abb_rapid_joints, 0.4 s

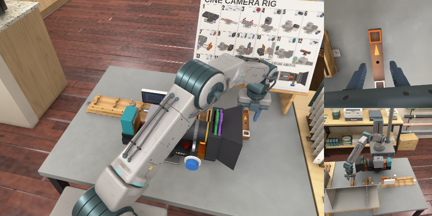R joints 33 50 -3 67 3 63 -37, 589 -370 94, 0 0 -100, 1 -100 0, 47. Torso joints 580. Base. Camera -112 -196 795, 68 18 -71, 23 -97 -2
MoveAbsJ [33.1,50.4,-3.5,66.9,2.9,62.9,-37.0], vmax, fine, tool0;
g_MoveTo 47.5;
Set_torso [579.9];
Set_base [0.0,0.0,0.0];

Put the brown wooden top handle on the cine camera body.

MoveAbsJ [33.2,52.3,-3.3,68.5,3.0,59.3,-37.2], vmax, fine, tool0;
